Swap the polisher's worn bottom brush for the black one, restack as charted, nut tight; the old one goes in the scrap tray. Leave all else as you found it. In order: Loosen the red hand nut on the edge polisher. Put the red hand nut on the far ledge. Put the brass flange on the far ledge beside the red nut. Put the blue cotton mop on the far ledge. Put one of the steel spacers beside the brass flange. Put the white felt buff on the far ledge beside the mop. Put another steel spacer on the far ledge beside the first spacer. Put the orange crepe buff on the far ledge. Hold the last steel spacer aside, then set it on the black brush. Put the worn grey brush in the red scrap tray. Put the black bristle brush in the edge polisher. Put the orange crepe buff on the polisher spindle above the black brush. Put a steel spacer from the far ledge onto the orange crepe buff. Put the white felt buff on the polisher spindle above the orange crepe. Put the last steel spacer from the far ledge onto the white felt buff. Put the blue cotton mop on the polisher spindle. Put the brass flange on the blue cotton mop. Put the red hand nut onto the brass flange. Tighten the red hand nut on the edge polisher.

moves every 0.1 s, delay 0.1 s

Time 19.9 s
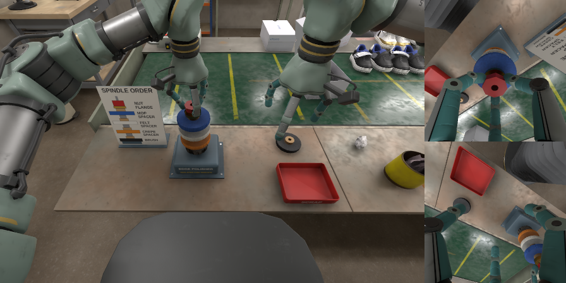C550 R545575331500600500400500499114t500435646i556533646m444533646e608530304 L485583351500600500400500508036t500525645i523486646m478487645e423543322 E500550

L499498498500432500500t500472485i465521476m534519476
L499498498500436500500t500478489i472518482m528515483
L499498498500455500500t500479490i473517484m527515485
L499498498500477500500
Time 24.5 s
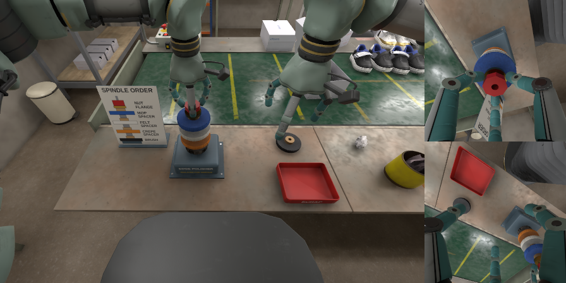C550 R545575331500600500400500499114t500435646i556533646m444533646e608530304 L485582351500600500513500401041t500528646i525485647m475486647e423519317 E500550

L499499498500472500500t500493498i490506496m509505496
L499498498500452500500t500480492i475514487m524514487
L499499498500438500500t500469484i462521474m536522475
L499498498500433500500t500469482i461521471m537523472e500511504
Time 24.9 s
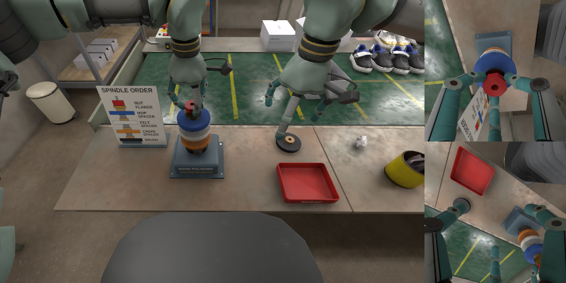C550 R545575331500600500400500499114t500435646i556533646m444533646e608530304 L485582351500600500549500413037t500526646i524487646m478486645e423519317 E500550

L499498499500432500500m536523473
L499498499500432500500t500470483i460520472m535523473
L499498499500432500500
L498498499500432500500
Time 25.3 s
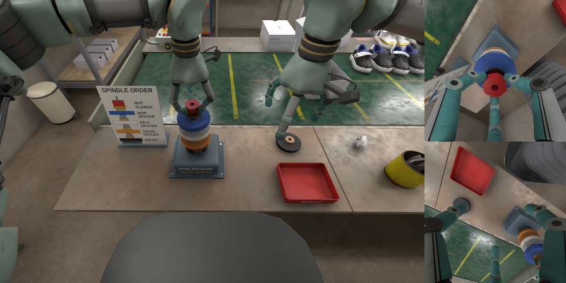C550 R545575331500600500400500499114t500435646i556533646m444533646e608530304 L485582351500600500597500477036t500525645i524488646m479486645e423522318 E500550

L498498499500432500500
L498498498500431500500
L498498498500431500500
L498498498500431500500
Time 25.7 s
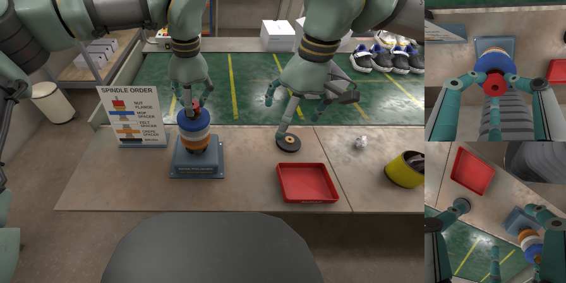C550 R545575331500600500400500499114t500435646i556533646m444533646e607530304 L485582351500600500583500556035t500526645i523488646m478487645e422525319 E500550

L498498498500432500500e501513504
L498498498500432500500
L498498498500432500500i461519472m535523473
L498498498500431500500
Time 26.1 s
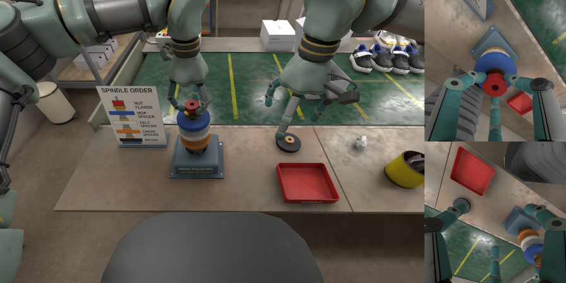C550 R544575331500600500400500499114t500435646i556533646m444533646e607530304 L485582351500600500515500599035t500526645i523488646m478487645e422529319 E500550

L498498498500431500500
L499498498500432500500
L499498498500432500500
L499498498500432500500
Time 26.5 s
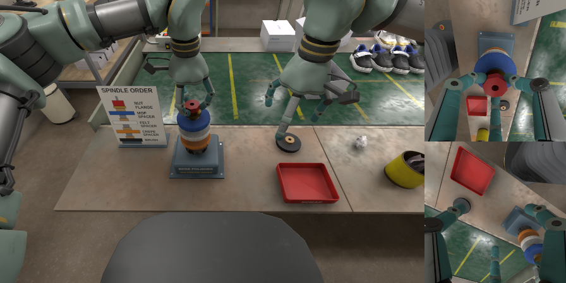C550 R545575331500600500400500499114t500435646i556533646m444533646e608530304 L485582351500600500437500578035t500525645i522487646m477487645e422532320 E500550

L499498498500432500500e504517504
L499498498500432500500
L499498498500431500500
L499498498500431500500
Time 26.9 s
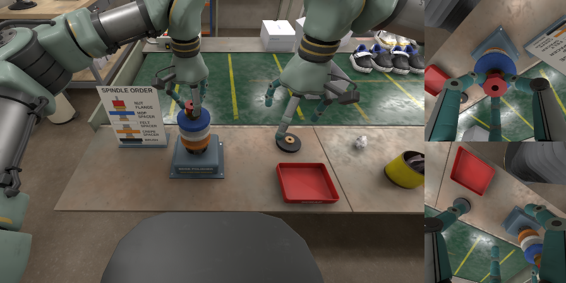C550 R545575331500600500400500499114t500435646i556533646m444533646e608530304 L485582351500600500400500506035t500525645i522487646m477487645e422538321 E500550

L499498498500432500500
L499498498500436500500
L499498498500455500500
L499498498500477500500
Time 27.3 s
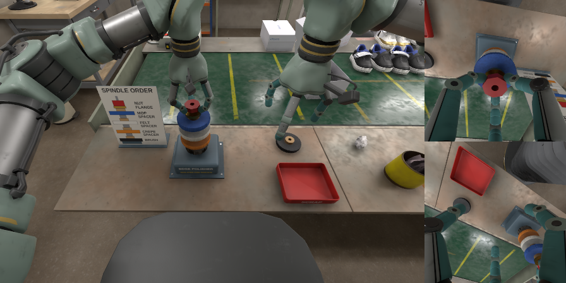C550 R545575331500600500400500499114t500435646i556533646m444533646e608530304 L485582351500600500426500433035t500525645i522487646m477487645e424542322 E500550

hold
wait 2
Lt500477489i470516482m529518482
L499498498500501500500t500492497i489506496m511507496
L499498498500503500500t500501500i501500500m499500500
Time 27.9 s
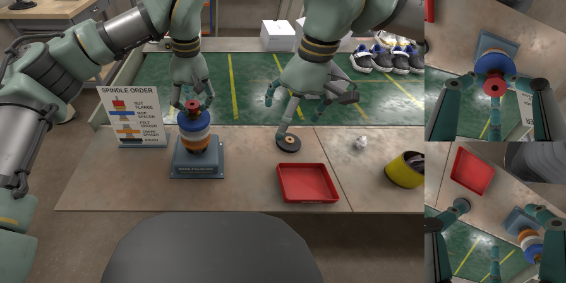C550 R545575331500600500400500499114t500435646i556533646m444533646e608530304 L485582351500600500435500424036t500525645i522487646m477487646e424543322 E500550

L499498499500509500500t500502500i502499500m499499500
L499499499500528500500t500503500i502499500m498499500
L499499499500548500500t500503500i502499500m498499500
L499499499500563500500i502499500
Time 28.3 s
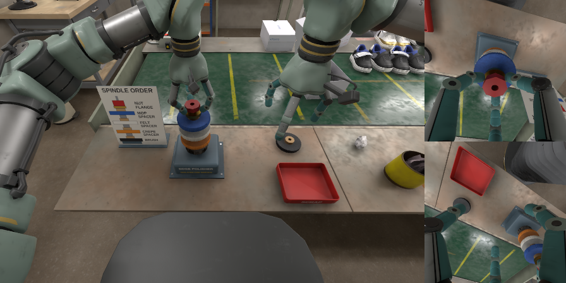C550 R545575331500600500400500499114t500435646i556533646m444533646e608530304 L485582351500600500421500439043t500529646i525485646m474486646e424542323 E500550

L499499499500568500500e498489498
L499499498500569500500t500502500i502499500m499499500
L499499498500568500500i502499500m499498500
L499498499500568500500t500502501i502500500m499498500
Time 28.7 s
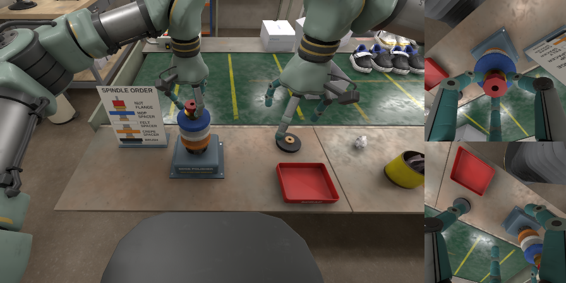C550 R545575331500600500400500499114t500435646i556533646m444533646e608530304 L485582351500600500401500516047t500531646i527484646m473485646e423538322 E500550

L499498499500568500500t500502501m499499500
L499498499500569500500i501500500
L499499499500569500500
L499499499500569500500
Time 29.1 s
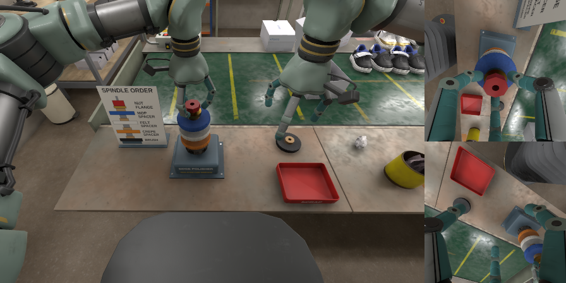C550 R545575331500600500400500499114t500435646i556533646m444533646e608530304 L485582351500600500445500584050t500533647i528484646m472484646e422532321 E500550

L499499499500568499500
L499499498500568499500
L499499498500568500500e501492498
L500498499501569500500
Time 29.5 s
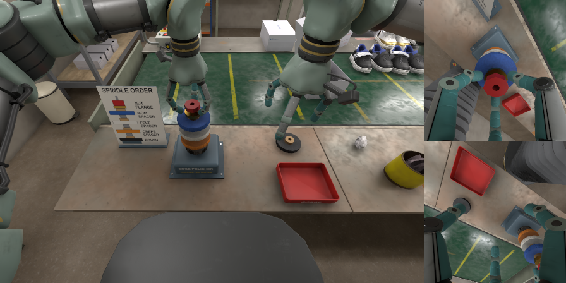C550 R545575331500600500400500499114t500435646i556533646m444533646e608530304 L485582351500600500525500597050t500533647i529483646m472484646e422528320 E500550

L500498499501569500500
L500498499500569500500
L499499498500569500500
L499499498500568500500
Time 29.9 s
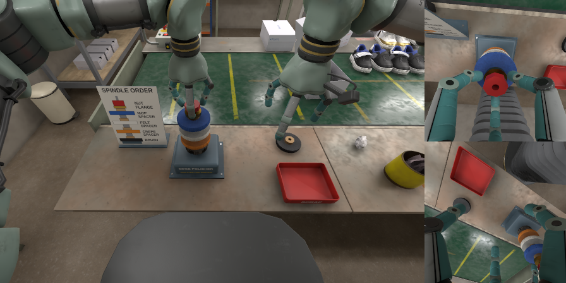C550 R545575331500600500400500499114t500435646i556533646m444533646e608530304 L485582351500600500589500546050t500533647i529483646m472484646e422524319 E500550

L499499499500568500500
L499499499500569500500
L499498499500569500500
L499499499500569500500e502498500
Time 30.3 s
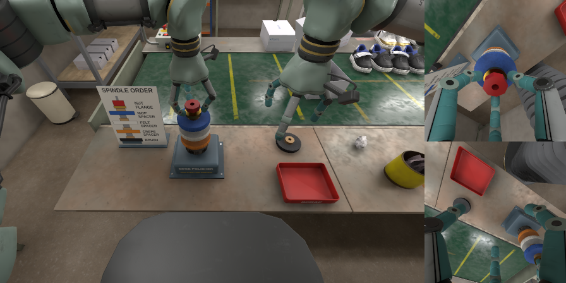C550 R545575331500600500400500499114t500435646i556533646m444533646e608530304 L485582351500600500594500466050t500533647i529483646m472484646e423521318 E500550

L499499499500569500500
L499499499500569500500
L499499498500565500500
L500498498500545500500
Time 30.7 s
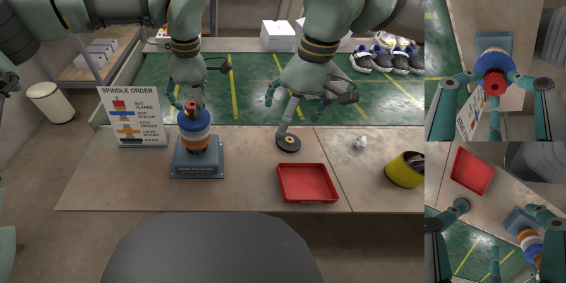C550 R545575331500600500400500499114t500435646i556533646m444533646e608530304 L485582351500600500538500407050t500533647i529483646m472484646e423520317 E500550

L500499498500523500500
hold
L499499499
hold
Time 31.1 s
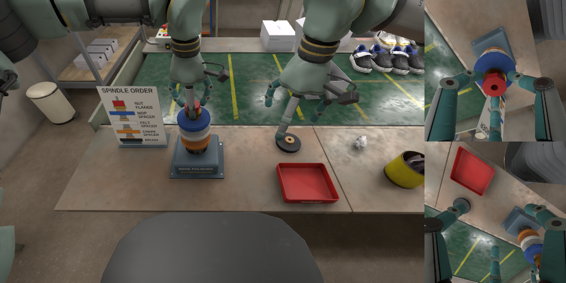C550 R545575331500600500400500499114t500435646i556533646m444533646e608530304 L485582351500600500508500400050t500533647i529483646m472484646e423519317 E500550

Lt500496500i497502500m503502500
Lt500492500i494504500m506503500
L499498499500499499500t500491498i489506497m510506497
L499498499500496499500t500497500i498501500m502501500
L499498499500490500500t500493498i492505497m507504498
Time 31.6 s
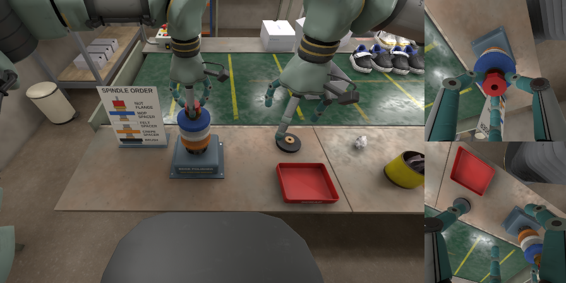C550 R545575331500600500400500499114t500435646i556533646m444533646e608530304 L485582351500600500509500400041t500528647i525486647m476486646e423519317 E500550

L499498499500472500500t500480492i476513488m522513489
L499498499500452500500t500469483i463520475m535521476
L499498499500438500500t500469483i463520474m535521475
L499498499500433500500t500476488i470517482m528516483
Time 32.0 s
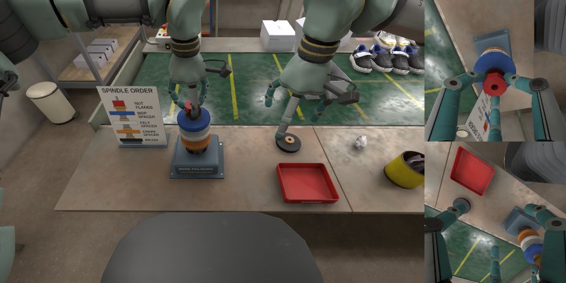C550 R545575331500600500400500499114t500435646i556533646m444533646e608530304 L485582351500600500537499407037t500526646i524487646m477487646e423519317 E500550

L499498500500431500500t500474487i468518480m530517481
L498498500501431500500t500471485i465520477m534519477e500510503
L498498500501431500500t500474487i468518481m531518481
L498498499500431500500t500471485i465520477m534519477
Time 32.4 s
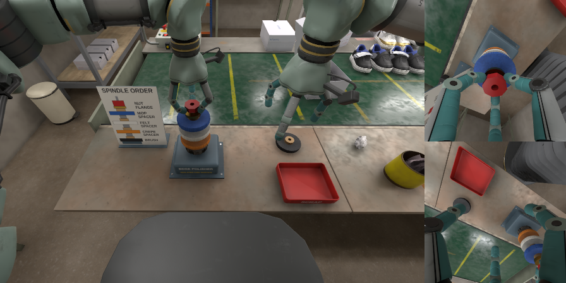C550 R545575331500600500400500499114t500435646i556533646m444533646e608530304 L485582351500600500593500464037t500526646i523487646m477487646e423521318 E500550

L498498499500431500500t500468482i463522473m537521473
L498498499500431500500
L498498499500431500500
L498498499500431500500
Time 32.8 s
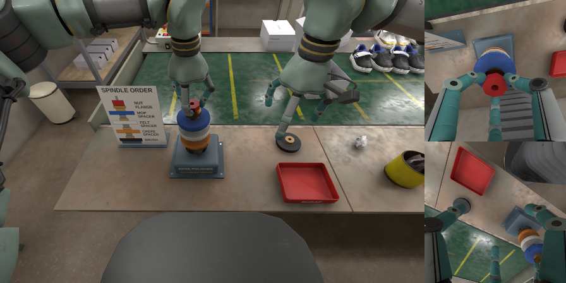C550 R544575331500600500400500499114t500435646i556533646m444533646e607530304 L485582351500600500590500545036t500525646i523486646m477487645e422524318 E500550

L498498499500431500500
L498498499500431500500e501513504
L498498498500431500500
L498498498500431500500
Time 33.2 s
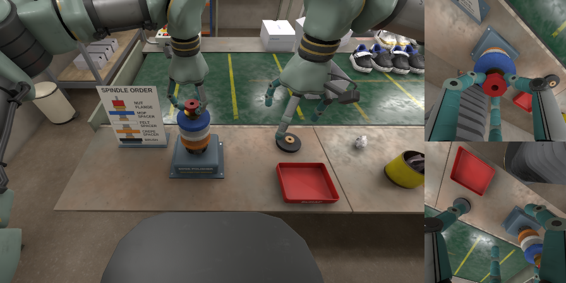C550 R544575331500600500400500499114t500435646i556533646m444533646e607530304 L485582351500600500527500596036t500525646i523486646m477487646e422527319 E500550

L498498498500431500500
L498498498500431500500
L498498498500432500500
L498498498499432500500
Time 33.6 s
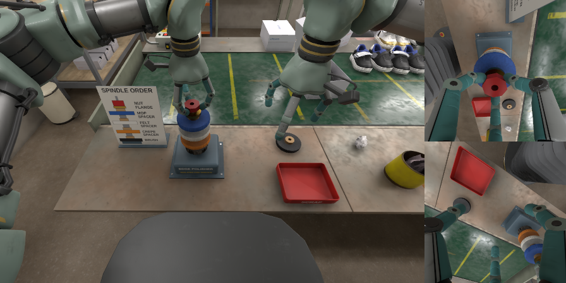C550 R545575331500600500400500499114t500435646i556533646m444533646e607530304 L485582351500600500447500585036t500525646i523486646m477487646e422531320 E500550

L498498498499431499500e503517504
L499498498500431499500
L499498498500431500500t500471484i466522476m536519475
L499498498500432500500t500477489i472518483m529516483
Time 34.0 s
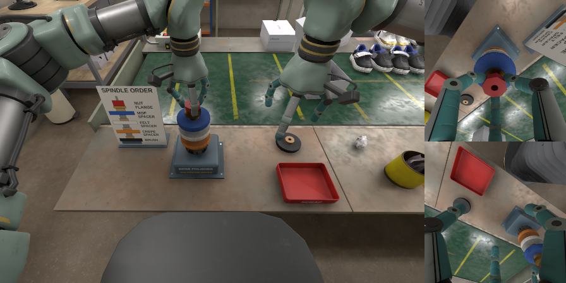C550 R545575331500600500400500499114t500435646i556533646m444533646e608530304 L485582351501600500401501517036t500525646i523486646m477487646e422536321 E500550

L499498498500431500500t500478490i473518484m528515484
L499498498500435500500
L499498498500454500500
hold
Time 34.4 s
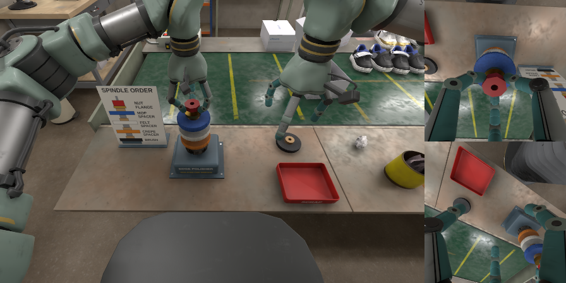C550 R545575331500600500400500499114t500435646i556533646m444533646e608530304 L485582351500600500421500439037t500525646i524487646m478486646e423541322 E500550

hold
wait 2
Lt500488495i485509493m515509493
L499498499500501500500t500501500i499500500m501500500
L499498499500504500500t500502500i501499500m499499500
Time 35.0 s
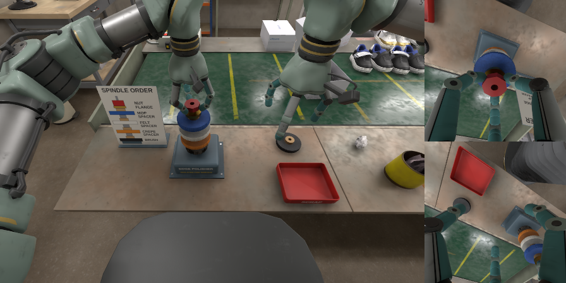C550 R545575331500600500400500499114t500435646i556533646m444533646e608530304 L485582351500600500434500425037t500526646i524487646m478486646e423542322 E500550

L499498499500510500500t500502500i502499500m498499500
L499499499500529500500t500503500i503499500m497498500
L499499499500549500500t500503500
L499499499500563500500t500503500e500490499
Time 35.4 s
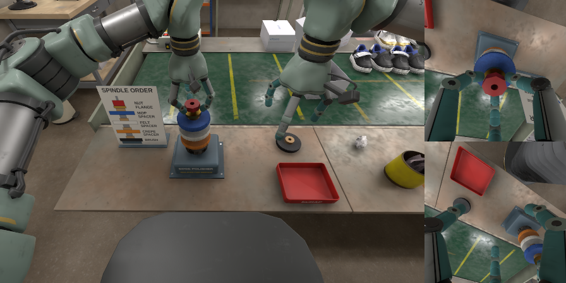C550 R545575331500600500400500499114t500435646i556533646m444533646e608530304 L485581351500600500425500434043t500529646i527485646m475485646e423541322 E500550

L500498498500568500500t500503500i501499500m498499500
L500499498500569500500
L499499499500569500500m498500500
L499499499500569500500
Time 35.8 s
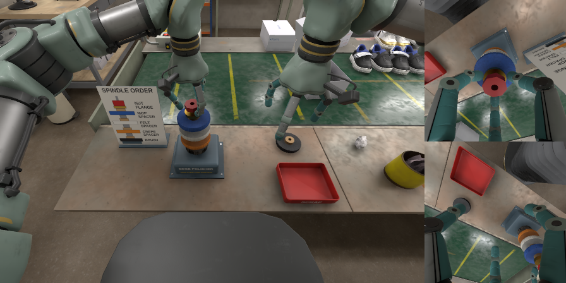C550 R545575331500600500400500499114t500435646i556533646m444533646e608530304 L485582351500600500400500507049t500532646i529484647m473483646e423537322 E500550

L499498499500569499500t500501500
L499498498500570499500
L499499499501570500500
L499499499501570500500
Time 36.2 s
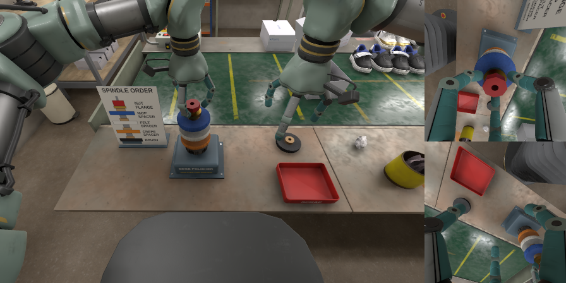C550 R545575331500600500400500499114t500435646i556533646m444533646e608530304 L485582351500600500439501579050t500533646i529484647m471484646e422532320 E500550

L499499499501569500500
L500498499500569500500
L499498498500570500500e502494499
L499499498500570500500
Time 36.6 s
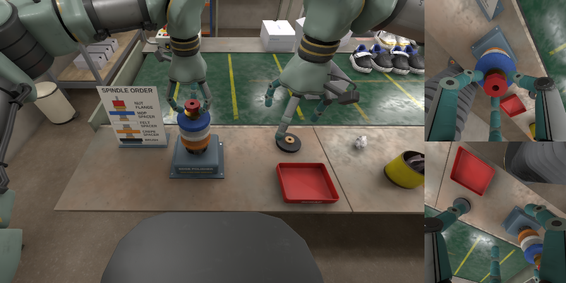C550 R545575331500600500400500499114t500435646i556533646m444533646e608530304 L485582351500600500519500598050t500534646i529484647m471484646e422527319 E500550

L499499499500570500500
L499499499500569500500
L500498499501569500500
L499499498501570500500
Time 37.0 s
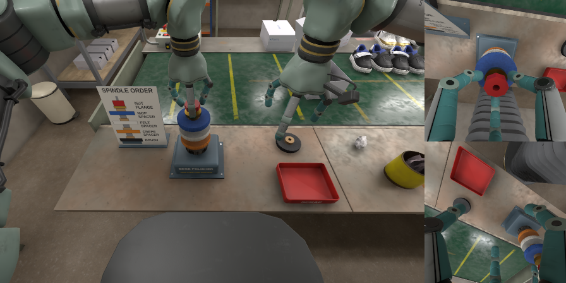C550 R545575331500600500400500499114t500435646i556533646m444533646e608530304 L485582351500600500586500551050t500534646i529484647m471484646e422524319 E500550

L500499498500570500500
L499499499500570500500
L499498499500569500500
L499499499500570500500
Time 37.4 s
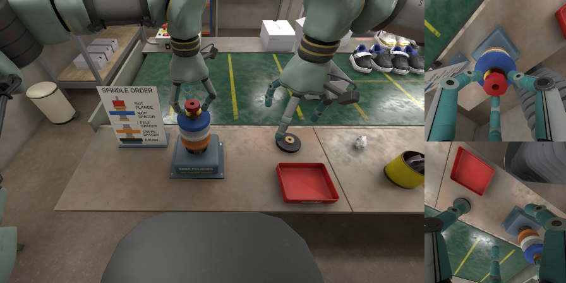C550 R545575331500600500400500499114t500435646i556533646m444533646e608530304 L485582351500600500595500469050t500534646i529484647m471484646e423521318 E500550

L499499499500570500500
L500499499500570500500
L500498499500566500500
L499499498500546500500
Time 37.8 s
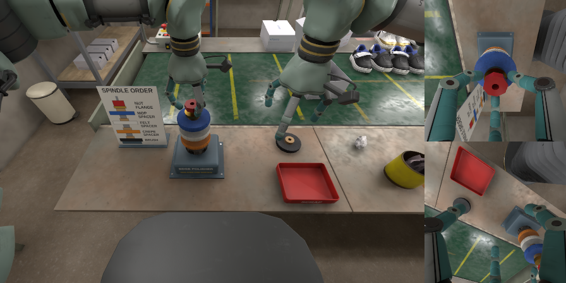C550 R545575331500600500400500499114t500435646i556533646m444533646e608530304 L485582351500600500540500408050t500534646i529484647m471484646e423518317 E500550

hold
L499499498500507500500
hold
hold
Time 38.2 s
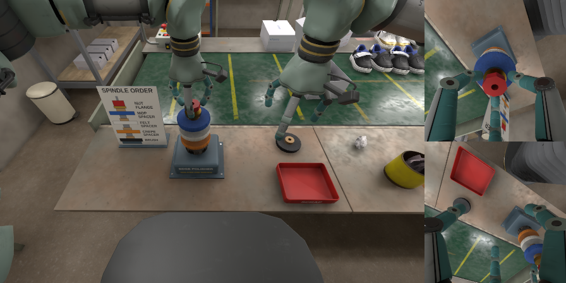C550 R545575331500600500400500499114t500435646i556533646m444533646e608530304 L485582351500600500500500400050t500534646i529484647m471484646e423518316 E500550

L499498499t500497500i496502500m503502500
L500498499500498500500t500489500i491505500m509505500
L500498499500496500500t500492498i490506497m510506497
L500499499500490500500t500499500i499500500m501501500
L499499499500472500500t500492498i489506496m509505497
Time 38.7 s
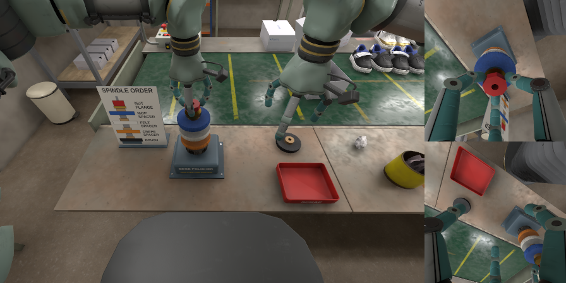C550 R545575331500600500400500499114t500435646i556533646m444533646e608530304 L485581351500600500502500400039t500528647i524486647m476486646e424517316 E500550

L499498498500451500500t500479492i474514487m524514488e500508503
L499498498500437500500t500468483i462521473m536521474
L499498499501432500500t500467482i461522471m537523472
L499498499501431500500t500468482
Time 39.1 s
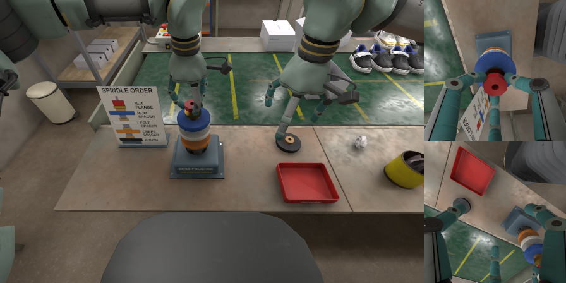C550 R545575331500600500400500499114t500435646i556533646m444533646e608530304 L485582351500600500548500412036t500526646i523487646m478486646e423519317 E500550

L499498499501430500500i461521471
L499498499500430500500
L499498499500430500500
L499498499500430500500
